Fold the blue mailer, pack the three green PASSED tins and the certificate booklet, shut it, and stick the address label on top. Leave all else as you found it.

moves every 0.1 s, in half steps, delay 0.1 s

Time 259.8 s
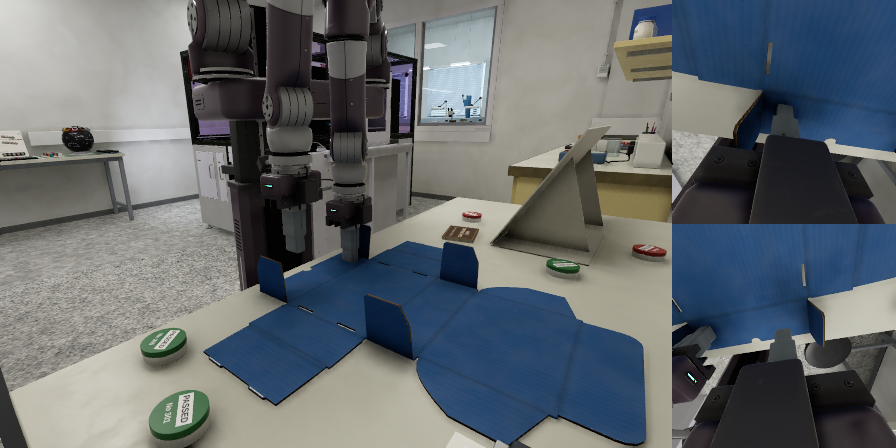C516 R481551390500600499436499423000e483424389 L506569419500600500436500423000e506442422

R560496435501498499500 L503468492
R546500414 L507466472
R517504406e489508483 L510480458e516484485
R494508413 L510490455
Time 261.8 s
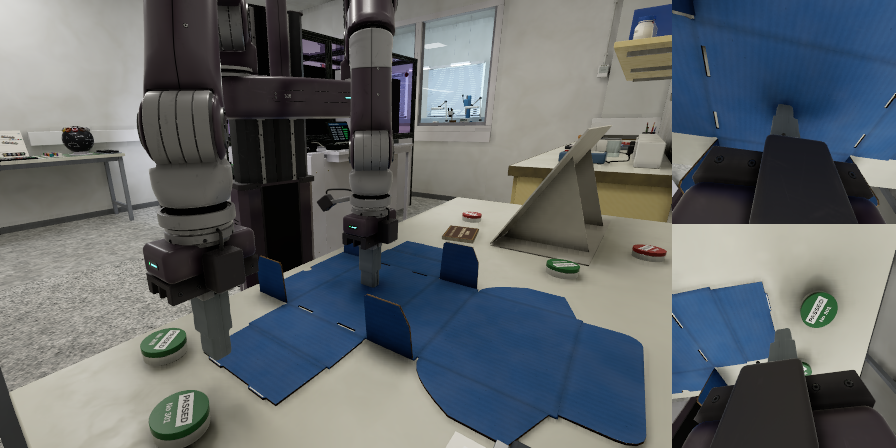C516 R467559331501600500437501423000e459442367 L514568391500600500436500423000e515447418

hold
hold
R504532502499500501500
R507562505
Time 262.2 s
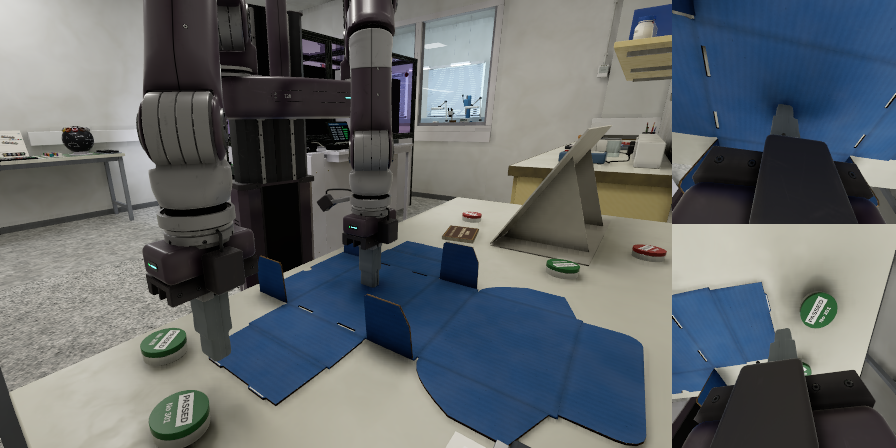C516 R467559331500600500437500423000e459442367 L514568391500600500436500423000e515447418

R507554507
R504528507
R505512509
R505506509
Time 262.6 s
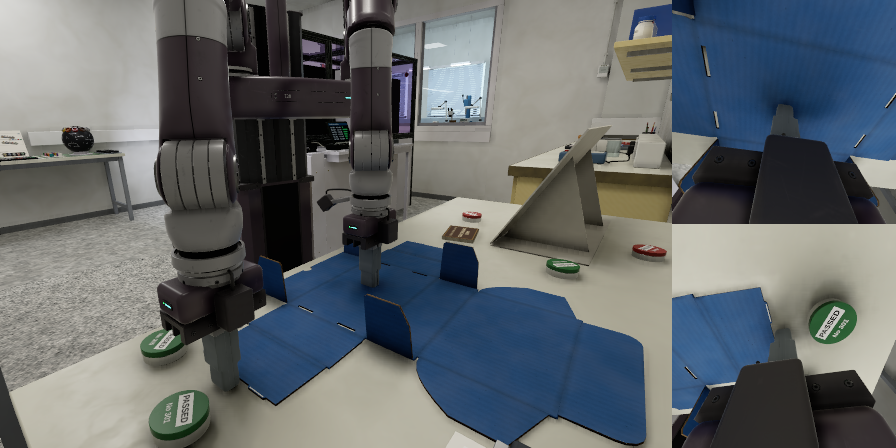C516 R468569332500600500437500423000e460452367 L514568391500600500436500423000e515447418

R507502507
R507500507
R505494506
R504486507
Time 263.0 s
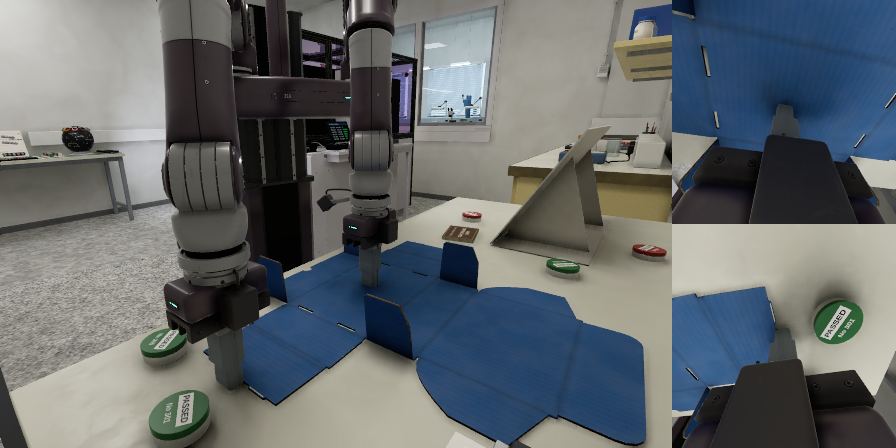C516 R469569333500600499437499423000e461452367 L514568391500600500436500423000e515447418

R504478507
R504474507
R505470509
R507466510
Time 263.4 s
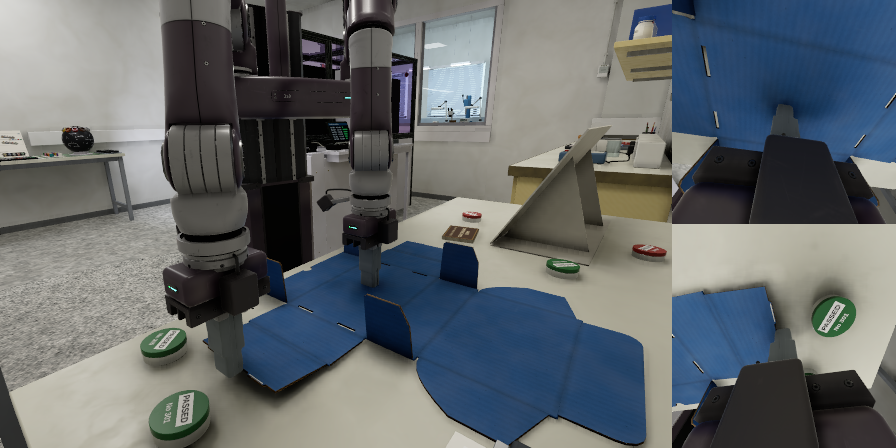C516 R469565333500600499437499423000e461448367 L514568391500600500436500423000e515447418

R509468513
R511472515
R513472518
R517470522
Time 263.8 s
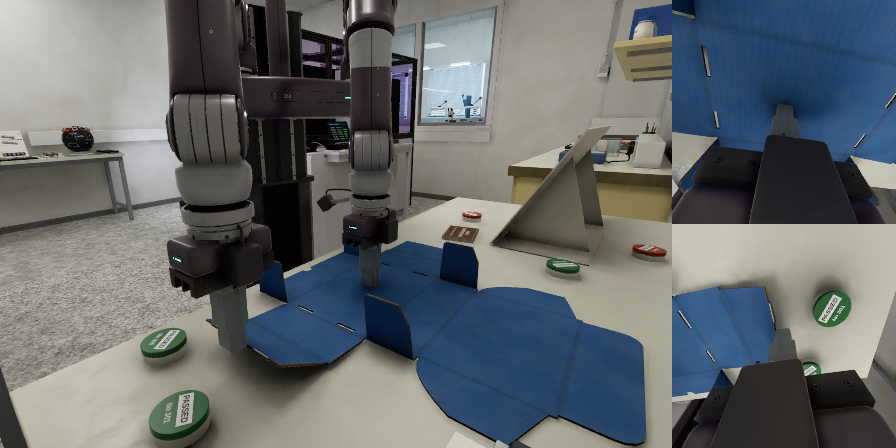C516 R471557335500600499437499423000e462439369 L514568391500600500436500423000e515447418

R523472528
R528478534
R531486537
R534492540
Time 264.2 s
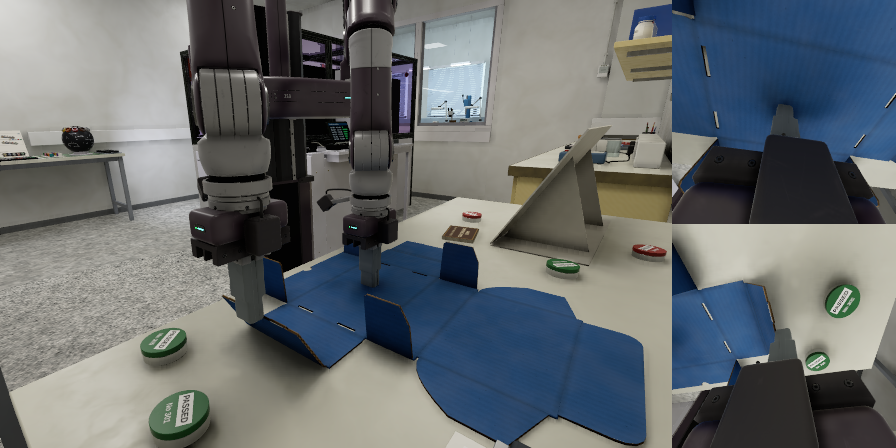C516 R475553341500600499437499423000e465434371 L514568391500600500436500423000e515447418

R536502543
R534502540503500500514
R513482518
R493460493501500499538
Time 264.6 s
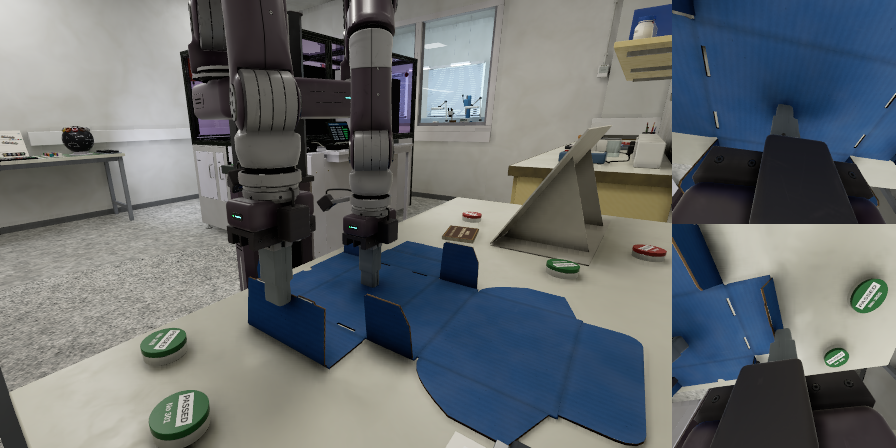C516 R482552348499600500437499423011e471431375 L514568391500600500436500423000e515447418

R481462479
R480474475500500500524
R480486475
R483490478
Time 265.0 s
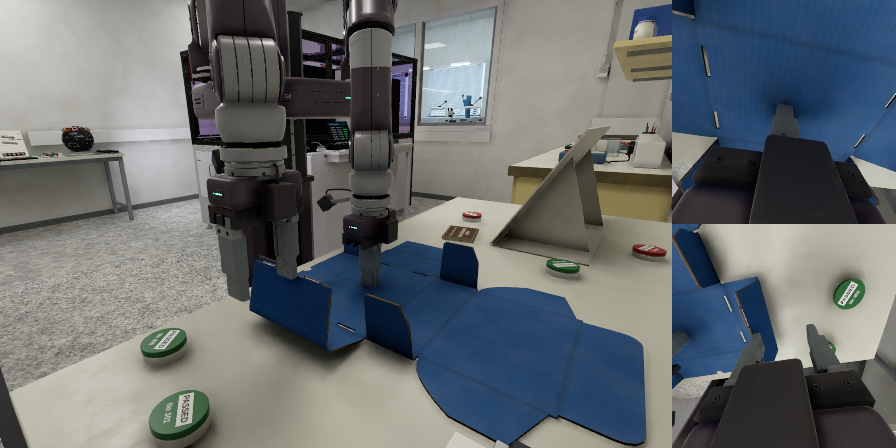C516 R478545344500600500437500423062e467426375 L514568391500600500436500423000e515447418

R488494487
hold
hold
hold
R501536501500500500506
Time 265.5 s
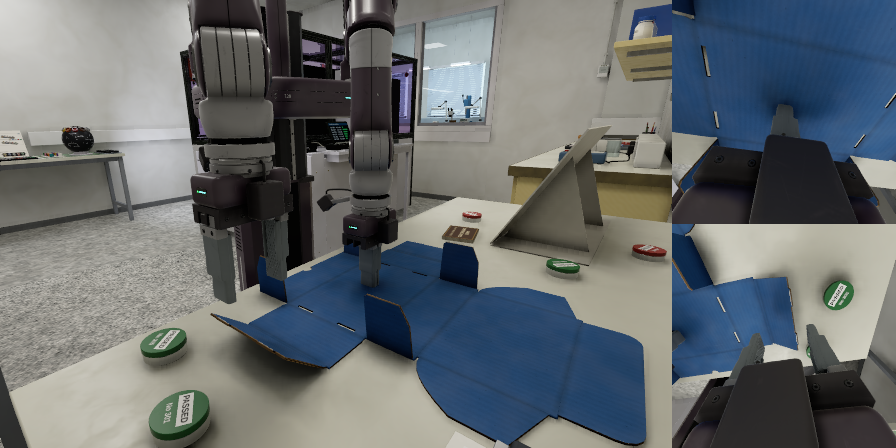C516 R476544341500600500437500423062e465426373 L514568391500600500436500423000e515447418

R501572501500500500508
R500588500
R501582501
R511546515
